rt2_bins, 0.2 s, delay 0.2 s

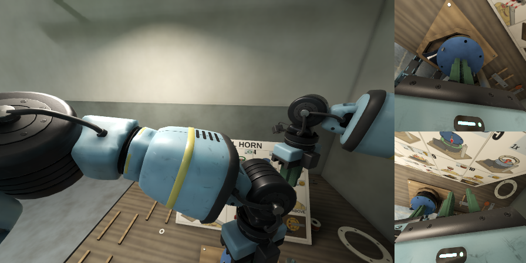R 542 -255 192, 0 0 -100, 35 -94 0, 28. L 401 -104 95, -1 0 -100, 34 -94 0, 5. Base. Camera 220 0 465, 94 0 -34, 0 -100 0

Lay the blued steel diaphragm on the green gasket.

0 128 128 128 128 128 128 190 128 128 129 128 128 128 221 128 128 128
